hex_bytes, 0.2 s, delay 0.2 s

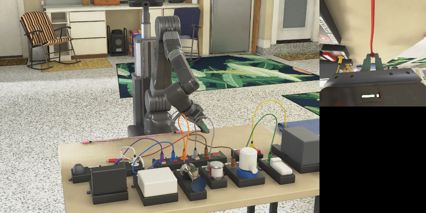R 179 624 1686, 55 77 32, -50 0 87, 12. Base. Camera 710, 0 30 96, 100 1 0

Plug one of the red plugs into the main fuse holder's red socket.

6A270577E734A5F610FFF800800800
